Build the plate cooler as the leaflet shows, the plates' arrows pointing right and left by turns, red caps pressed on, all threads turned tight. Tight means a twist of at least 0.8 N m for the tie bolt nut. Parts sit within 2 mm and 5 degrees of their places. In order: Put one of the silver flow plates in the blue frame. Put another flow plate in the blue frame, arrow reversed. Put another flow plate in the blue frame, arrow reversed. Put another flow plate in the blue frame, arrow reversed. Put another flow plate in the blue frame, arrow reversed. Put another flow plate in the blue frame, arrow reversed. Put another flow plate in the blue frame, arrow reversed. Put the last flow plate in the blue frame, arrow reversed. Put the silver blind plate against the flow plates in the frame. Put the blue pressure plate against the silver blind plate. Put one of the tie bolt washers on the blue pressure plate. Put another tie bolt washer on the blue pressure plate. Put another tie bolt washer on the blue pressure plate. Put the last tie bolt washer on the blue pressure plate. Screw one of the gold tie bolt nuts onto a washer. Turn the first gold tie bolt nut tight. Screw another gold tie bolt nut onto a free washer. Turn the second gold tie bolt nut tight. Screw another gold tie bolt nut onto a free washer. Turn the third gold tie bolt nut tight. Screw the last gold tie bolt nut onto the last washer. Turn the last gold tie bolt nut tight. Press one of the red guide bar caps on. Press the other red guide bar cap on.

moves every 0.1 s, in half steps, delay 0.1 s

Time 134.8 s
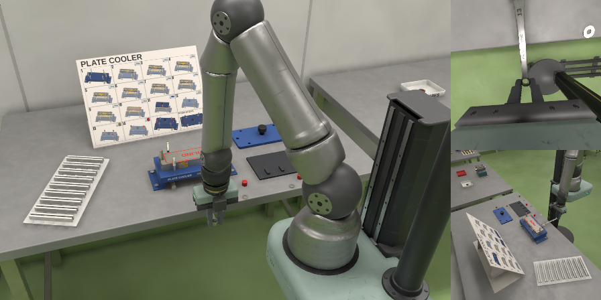C535 R492709466499600504595500532018e502562451

R494510521
R488508536
R484502547
R482500553
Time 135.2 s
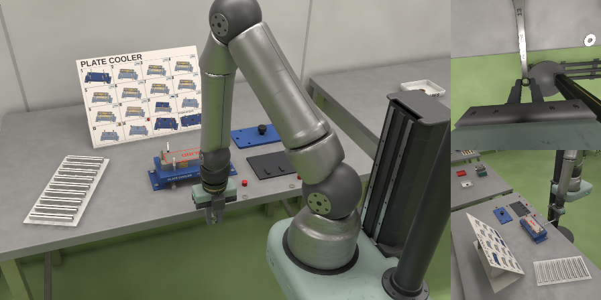C535 R491711470499600504595500533018e502563454

R483498551500500500500
R484498543
R484500537500500500500
R485500535
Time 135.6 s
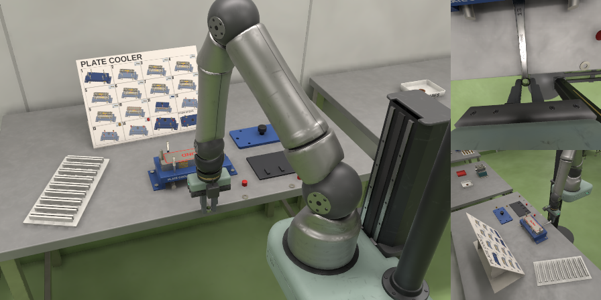C535 R487711481499600504595500533018e501565457

R485500535
R485498533
R485500533
R485500535500500500500
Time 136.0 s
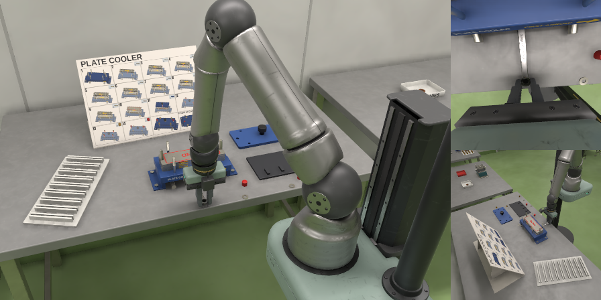C535 R483711489499600503595500533018e499568458

R485500535
R483498532
R483500532
R485500535
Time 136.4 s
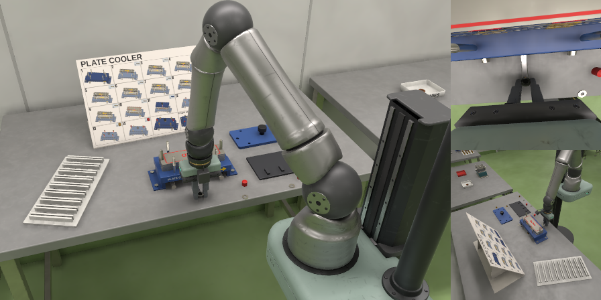C535 R480711496499600503595500533018e498570461

R485500535
R485500533
R487500529
R491498518
